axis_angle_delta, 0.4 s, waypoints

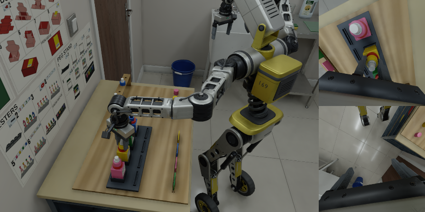R 389 -109 295, 0 0 -100, 0 100 0, 110. L 95 709 123, 0 -1 -100, 97 24 0, 31. Base. Camera -541 986 899, 62 -45 -64, -57 -82 2

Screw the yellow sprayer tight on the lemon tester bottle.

right position: 0.0 0.0 0.0
left position: 0.0 0.0 0.0; rotation: 0.00 0.00 -1.00 39.7; gripper: 4.6
base: 0.0 0.0 0.0
